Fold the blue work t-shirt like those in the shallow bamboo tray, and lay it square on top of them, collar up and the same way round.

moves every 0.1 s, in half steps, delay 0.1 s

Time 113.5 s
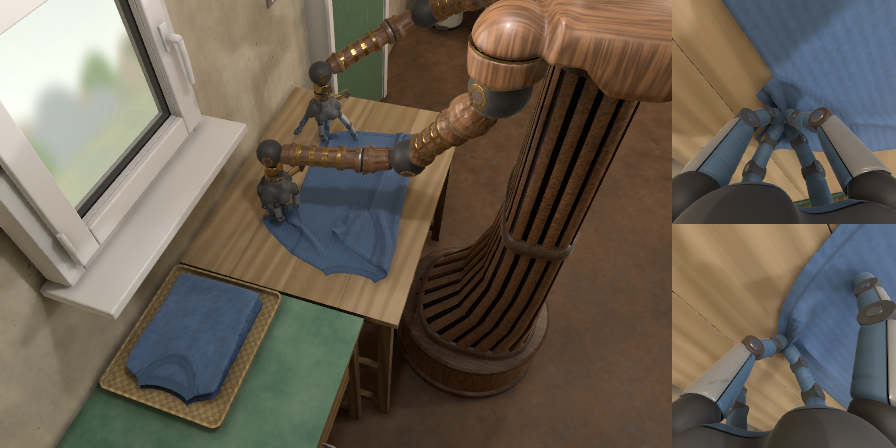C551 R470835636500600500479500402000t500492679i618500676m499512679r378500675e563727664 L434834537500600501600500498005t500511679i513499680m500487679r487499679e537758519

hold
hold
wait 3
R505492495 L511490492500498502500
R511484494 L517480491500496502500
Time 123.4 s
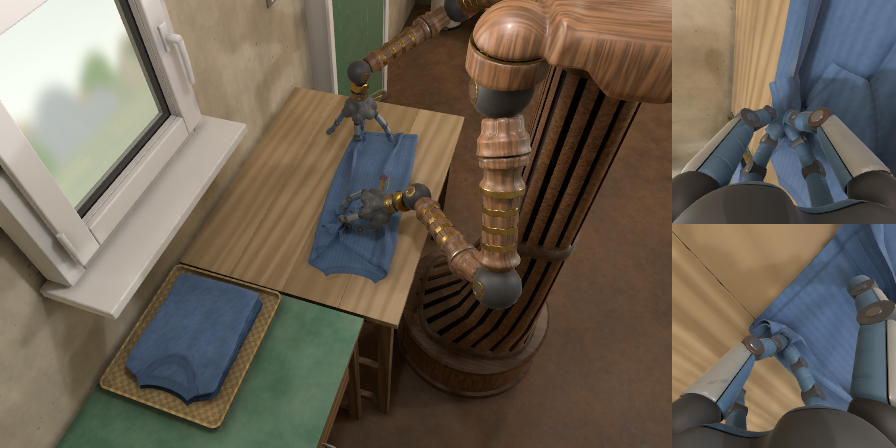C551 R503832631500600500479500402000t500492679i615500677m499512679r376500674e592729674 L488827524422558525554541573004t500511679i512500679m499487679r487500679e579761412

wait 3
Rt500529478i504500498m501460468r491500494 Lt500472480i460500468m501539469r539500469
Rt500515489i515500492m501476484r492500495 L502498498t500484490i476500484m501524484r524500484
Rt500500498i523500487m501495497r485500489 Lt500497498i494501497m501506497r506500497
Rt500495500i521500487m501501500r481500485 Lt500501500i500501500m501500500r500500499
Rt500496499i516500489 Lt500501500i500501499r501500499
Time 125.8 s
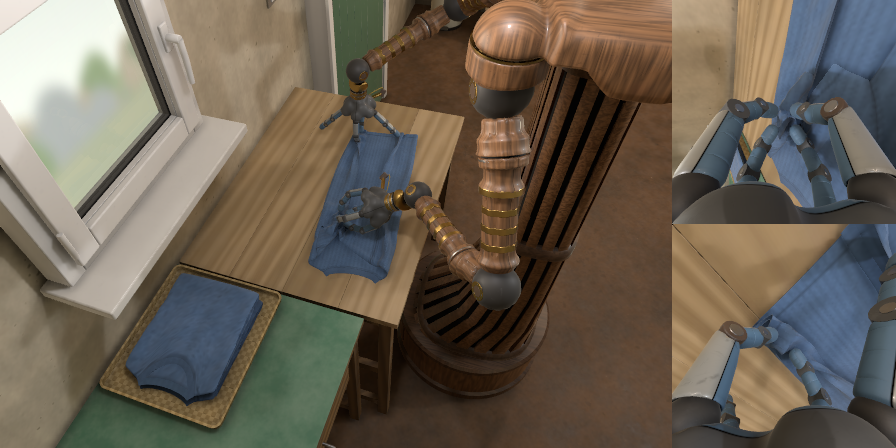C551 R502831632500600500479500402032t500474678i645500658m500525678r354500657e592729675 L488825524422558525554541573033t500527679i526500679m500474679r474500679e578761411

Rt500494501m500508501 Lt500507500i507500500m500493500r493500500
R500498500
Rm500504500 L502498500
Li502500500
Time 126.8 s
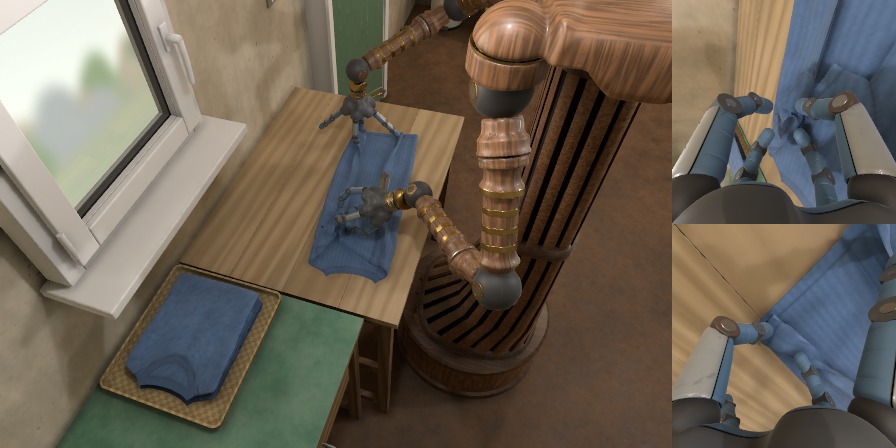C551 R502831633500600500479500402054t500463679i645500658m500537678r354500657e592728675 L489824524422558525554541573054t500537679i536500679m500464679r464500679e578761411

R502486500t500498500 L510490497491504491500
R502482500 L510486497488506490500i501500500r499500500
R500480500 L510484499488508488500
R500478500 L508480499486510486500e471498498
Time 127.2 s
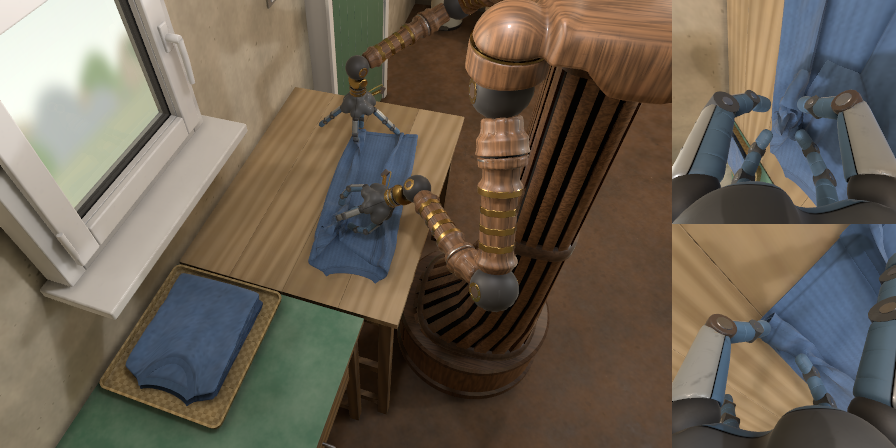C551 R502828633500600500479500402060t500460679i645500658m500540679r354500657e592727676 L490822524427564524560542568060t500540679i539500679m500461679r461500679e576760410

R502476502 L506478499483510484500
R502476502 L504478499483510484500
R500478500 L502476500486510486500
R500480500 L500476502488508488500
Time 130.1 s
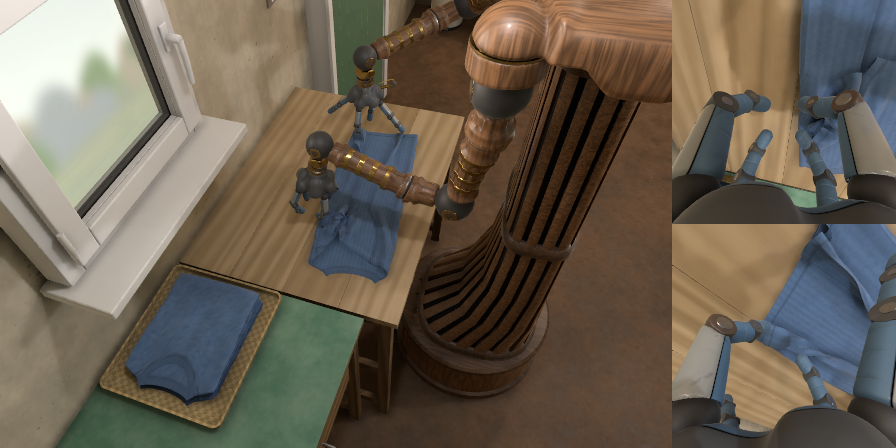C551 R509820633500600500456500410060t500460679i645500658m500540679r354500657e601728677 L461822533485599505585510551060t500540679i540500679m500461679r460500679e567774494

R521500495500522500500e518508495 L496532499494496485500
R524500496502522500500e519508495 L501526496494498489500
R524498496502522500500 L504518497497500492500
R524498496500524500500 L504512497497498496500
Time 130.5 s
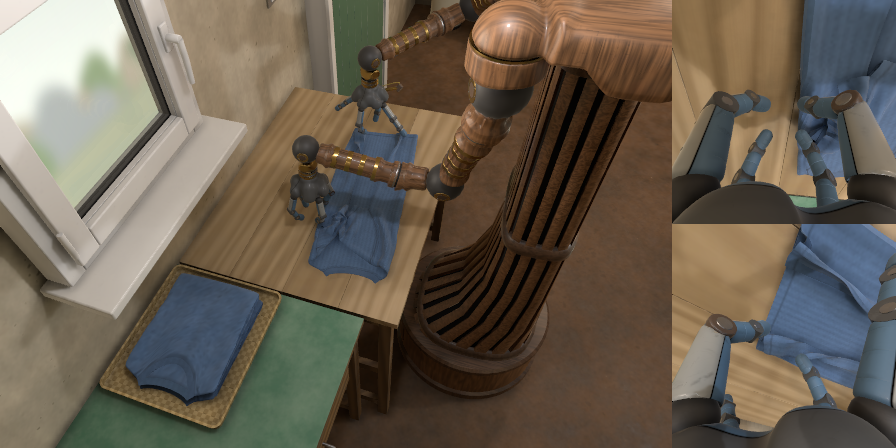C551 R513820633500600500442500418060t500460679i645500658m500540679r354500657e606730675 L460829533498600501585501553060t500540679i540500679m500461679r460500679e562770506

R526500496500524500500 L505506495498498498500
R526500496500524500500 L509502495
R526500496500524500500 L515498494
R526500496500524498500 L521498493
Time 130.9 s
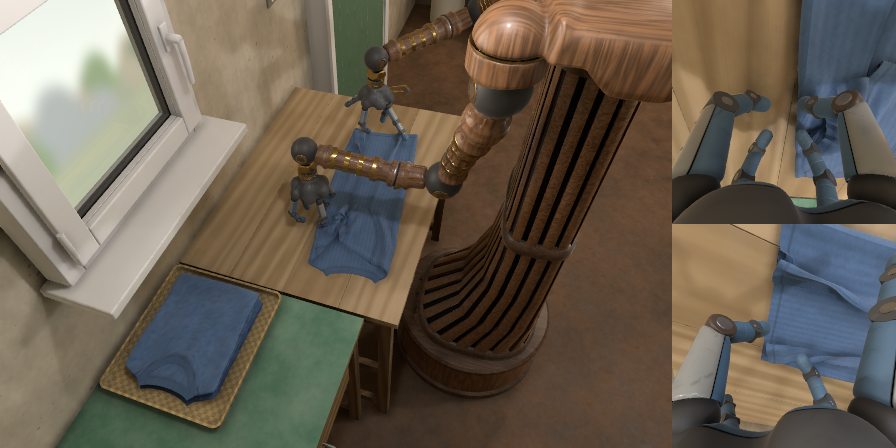C551 R518820633499600500428500430060t500460679i645500658m500540679r354500657e613734673 L461831533500600500585500553060t500540679i540500679m500461679r460500679e562770507

R526500496500526498500 L527498490
R526500496500526500500 L533498489
R526500496500526500500 L537498488
R528500496500526500500 L541498488
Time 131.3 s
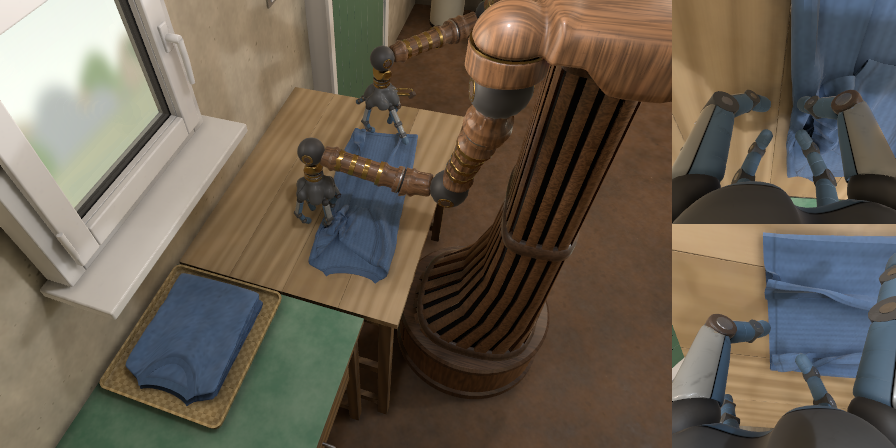C551 R524821632500600500416500446060t500460679i645500658m500540679r354500657e620737670 L466830531500600499585501553060t500540679i540500679m500461679r460500679e565773499

R526500496500524500500 L545498487
R526500496502524500500 L544498485
R524500496502524500500 L542498486
R524498496500522500500 L544498485
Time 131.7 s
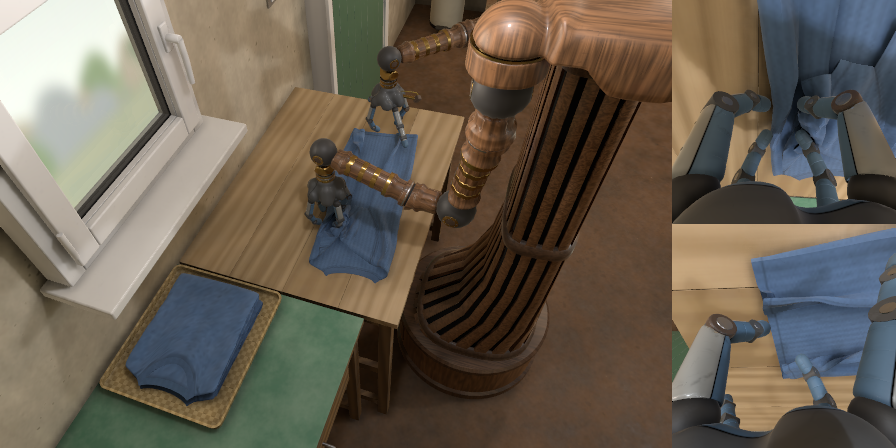C551 R529821632500600500407500463060t500460679i645500658m500540679r354500657e627740666 L475830529499600499585501553060t500540679i540500679m500461679r461500679e567776482

R524500496500522498500 L547498487e474498391
R524500496500524498500e516496500 L548498485e482494410
R524500496500522500500e512482514 L549500487
R524500498500522500500e516486510 L547500487
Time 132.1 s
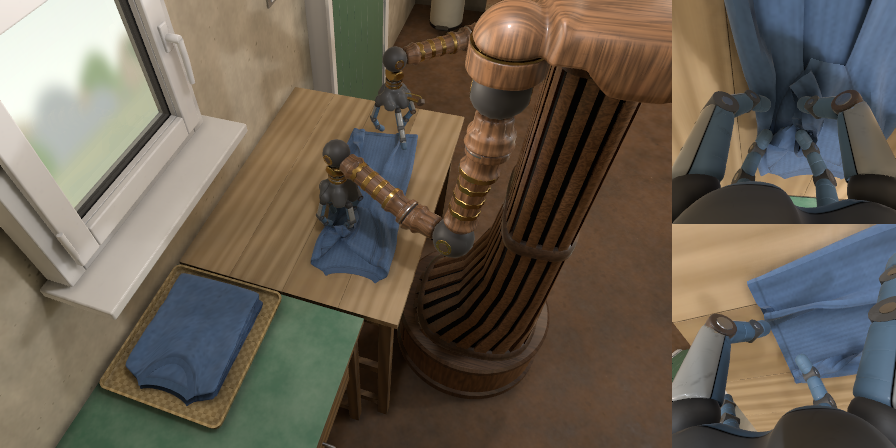C551 R534821631500600500402500480060t500460679i645500658m500540679r354500657e633742664 L485829527499600499585502553060t500540679i540500679m500461679r461500679e562776458

R522500497500522500500e511486508 L543498488
R520498497500520500500e507478517 L539498488
R520498497500518500500e502470524 L533498489
R519500495500518500500e500472524 L525500490
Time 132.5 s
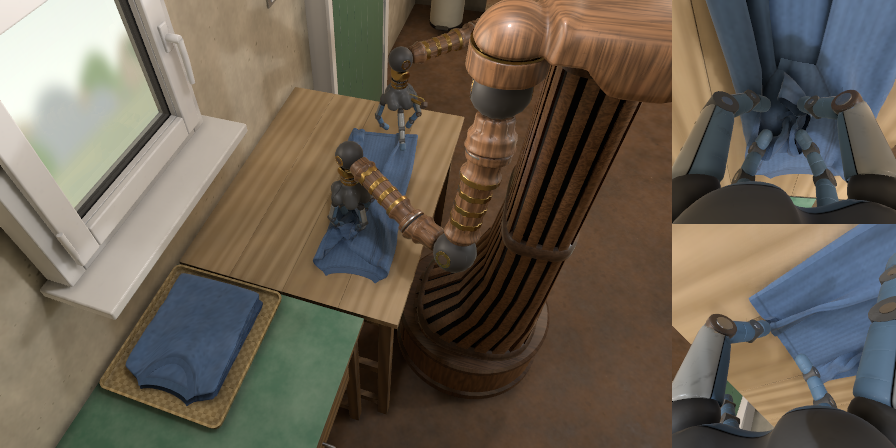C551 R539822631500600500400500496060t500460679i645500658m500540679r354500657e636737666 L494829525499600499584501553060t500540679i540500679m500461679r461500679e561774446

R518500497500516500500e503478520 L517500493
R518500497500516500500e506484511 L514498496e492496485
R516498498500514500500e505486509 L510488499e490494489
R514498496500512500500e503488508 L508480501
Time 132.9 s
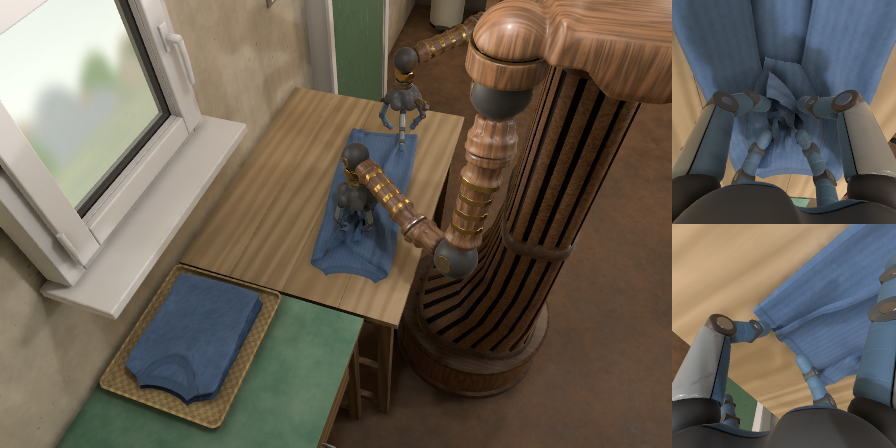C551 R543822631500600500400500510060t500460679i645500658m500540679r354500657e637732670 L498829523500600500584501554060t500540679i540500679m500461679r461500679e560773441

R512500496498512500500e507494503 L510468502
R510498499498510500500 L515458506
R510498499500508500500e502496502 L517452506
R508498497500506500500e495488509 L515454504
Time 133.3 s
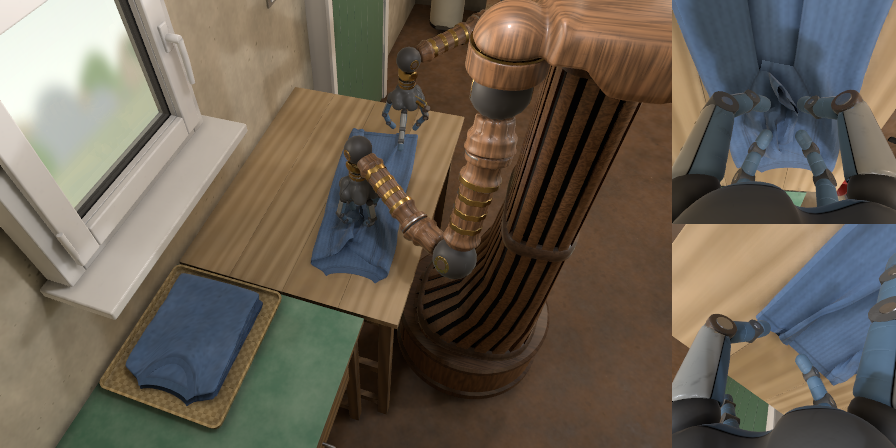C551 R545822631500600500402500519060t500460679i645500658m500540679r354500657e639731671 L500823525500600500584500554060t500540679i540500679m500461679r461500679e560773441

R506498497500504500500e490484514 L510464502
Re488484516 L509476503
L506488501
R502498498500500500500
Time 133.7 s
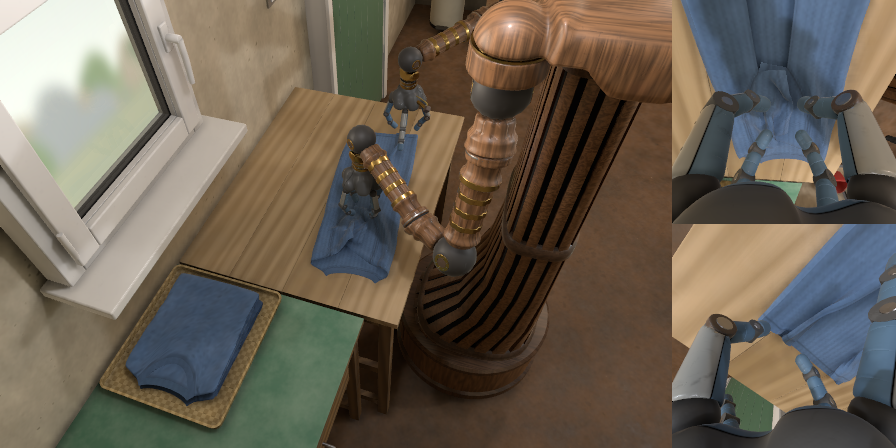C551 R546822631500600500402500522060t500460679i645500658m500540679r354500657e638728674 L503815526500600500584500554060t500540679i540500679m500461679r461500679e560773444

hold
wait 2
Li501500500m500499500r499500500
Lt500510503i515500504m500490503r485500504
Lt500532507i548500506m500467506r452500506
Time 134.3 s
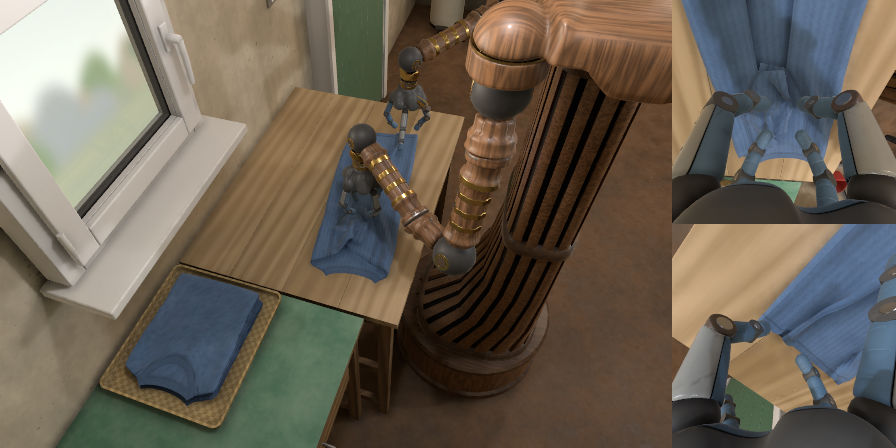C551 R546822631500600500402500522060t500460679i645500658m500540679r354500657e638727674 L503814526500600500584500553060t500540679i540500679m500461679r460500679e560773444

Lt500554504i580500494m500445503r420500494
Lt500553498i586500477m500441497r414500477
Lt500538493i560500475m500459493r440500475
Lt500520494i530500482
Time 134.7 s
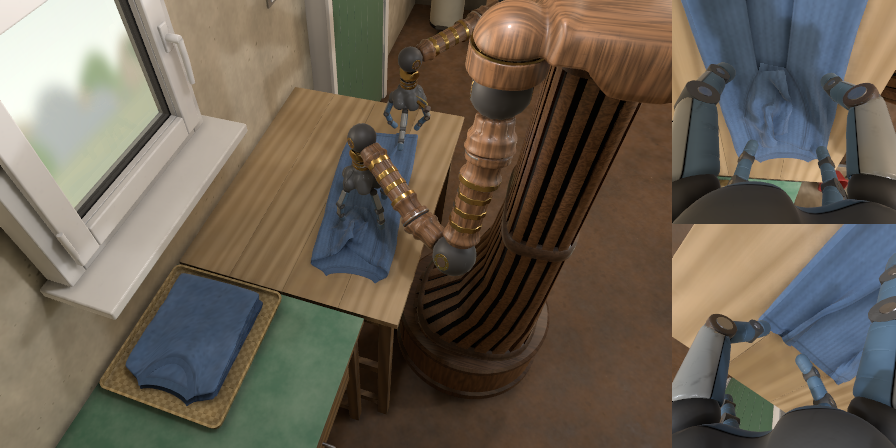C551 R546822631500600500402500522060t500460679i645500658m500540679r354500657e638727674 L503814526500600500584500553160t500590684i613500678m500411685r388500678e560773444

Li513500490r486500490
hold
hold
hold
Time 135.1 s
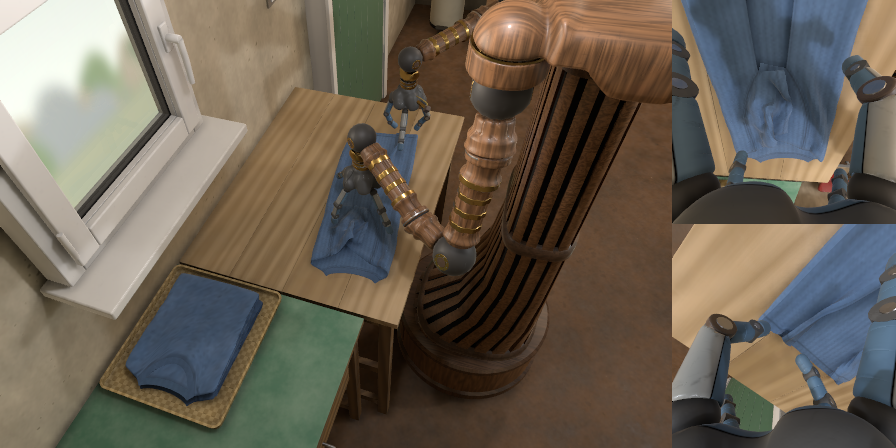C551 R546822631500600500402500522060t500460679i645500658m500540679r354500657e638727674 L503814526500600500584500553196t500610679i644500659m500391679r355500659e560773444

hold
L498498502502508500500t500491500m500506500
L497498509502518500500t500486500m500512500
L498498510500522500500t500487500m500513500
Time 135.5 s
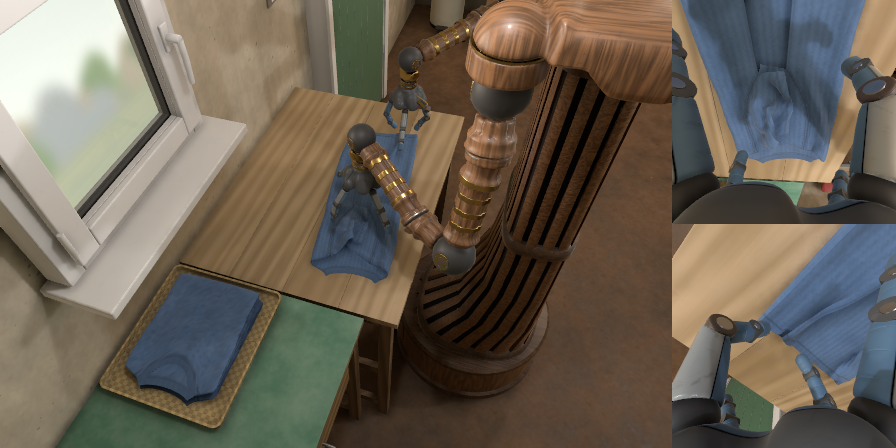C551 R546822631500600500402500522060t500460679i645500658m500540679r354500657e638727674 L503814527500600500587500550191t500605679i646500658m500394679r354500658e560773444

L498498510500522500500t500491500m500512500e490500512
L498498512500522500500t500495500m500512500e489498510
L498498512500524502500t500496500m500512500e494500515
L498498512500524502500t500495500m500512500e506506523
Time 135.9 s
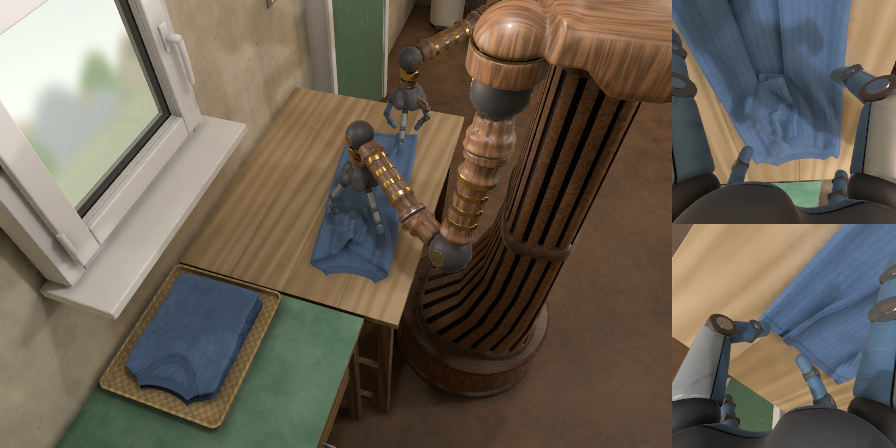C551 R546822631500600500402500522060t500460679i645500658m500540679r354500657e638727674 L502814530500600500594500534163t500593679i646500658m500410679r354500658e558773447

L496498513500526500500t500493500m500512500e513508532
L496498515500526500500t500492500m500512500e509508533
L496498515500528500500t500491500m500512500e511508533
L496498515500528500500t500492500m500512500e516508536
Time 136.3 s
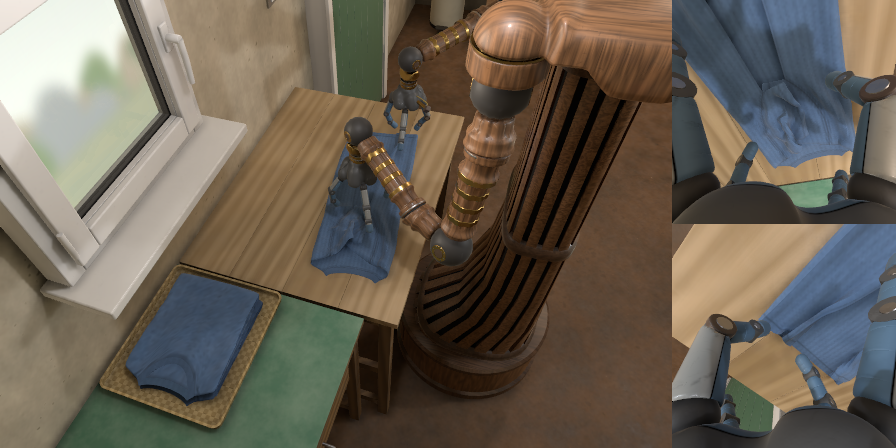C551 R546822631500600500402500522060t500460679i645500658m500540679r354500657e638727674 L501814533500600500599500514140t500585679i646500658m500425679r354500658e559775452

L496496515500528502500t500492500m500512500e513506534
L498496514500530502500t500492500m500512500e513506534
L496498515500530500500t500491500m500512500e516504540
L496498517500532500500t500490500m500512500e514504540
